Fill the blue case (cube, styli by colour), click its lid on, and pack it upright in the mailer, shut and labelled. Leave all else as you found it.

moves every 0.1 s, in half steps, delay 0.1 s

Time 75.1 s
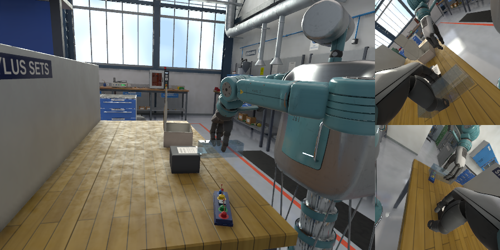C513 R542558482500600500461500408014t515526624i515567625m506543574e579506571 L531553427500600500531500405042t515483624i524426625m507425625e574508343

L498440464500462500500
L497452450500462500500
L496466438500462500500
L497480428500462500500
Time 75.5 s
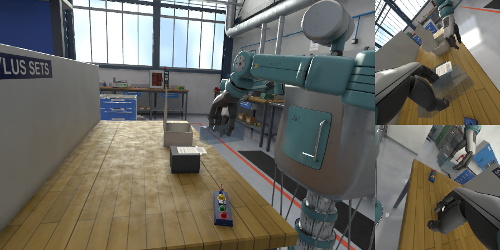C513 R542558482500600500461500408014t515526624i515567625m506543574e579506571 L530540419499600499557500418042t515483624i524426625m507425625e579499337

L496496422500462500500e544486455
L496510424500462500500t502481496i499510498
L495526432500462498500
L496540444500462498500
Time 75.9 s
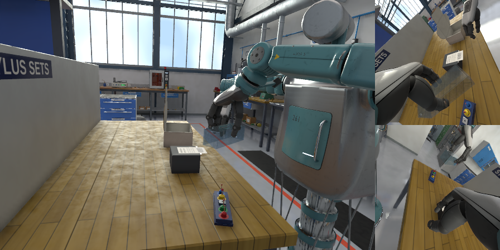C513 R542558482500600500461500408014t515526624i515567625m506543574e580506571 L530538404499600500578500437042t515483624i524426625m507425625e588497327

L498554456500462500500
L499566468500460500500
L500576478500462500500
L498582484500462500500
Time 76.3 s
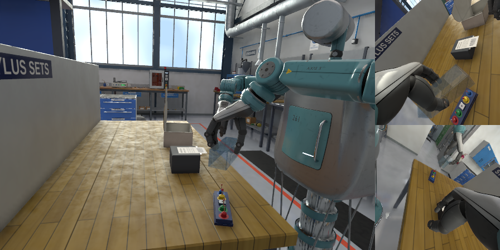C513 R542558482500600500461500408014t515526624i515567625m506543574e579506571 L529551393500600500594500465042t515483624i524425625m507425625e593504323

L499576490500468500500
L499558494500476500500
L502536496498484500500e494512505
hold
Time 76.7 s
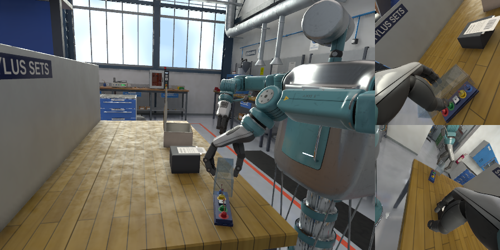C513 R542558482500600500461500408014t515526624i515567625m506543574e579506571 L529566391500600500599500485042t515483624i524425625m507425625e591510325

hold
hold
hold
hold
L498514498500494500500
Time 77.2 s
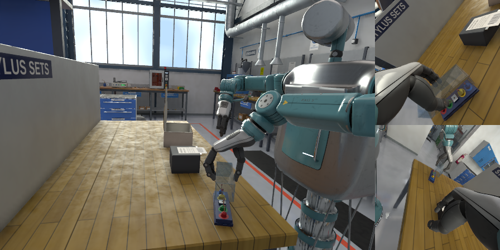C513 R542558482500600500461500408014t515526624i515567625m506543574e579506571 L530566391500600499599500487042t515483624i524425625m507425625e591510325

L498528496500490500500
L500540496500492500500
L500542498
L500540500
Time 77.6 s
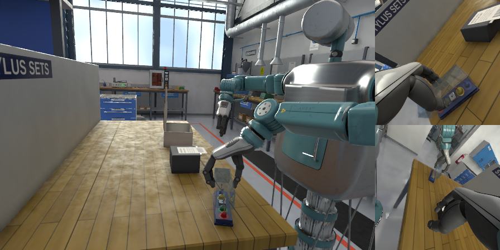C513 R542558482500600500461500408014t515526624i515567625m506543574e579506571 L529574390500600499600500492042t515483624i524425625m507425625e591514326

L500532500
L500518500
Lt503481496
L500500500
